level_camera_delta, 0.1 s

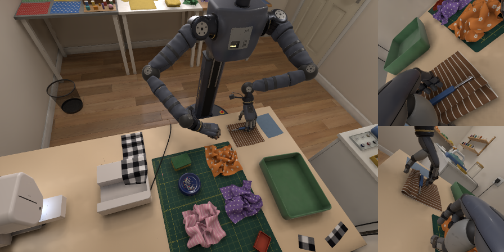R 210 873 572, 37 93 0, 93 -37 0, 12, tips 15 28 124, 15 66 125, 6 44 74, -10 41 65, -21 39 60. L 401 894 677, 1 100 -2, -26 2 97, 74, tips 15 -2 124, 21 -91 125, 4 -91 125, -12 -92 122, -28 -94 108. Base. Camera 1677, 6 81 58, 100 -8 0

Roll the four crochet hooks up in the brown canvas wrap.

R500500500500500500499t500500500i500500500m500500500r500500500l501501499 L500510500497501499500t500500501i500499501m500500500r500500500l500500500 B500500500
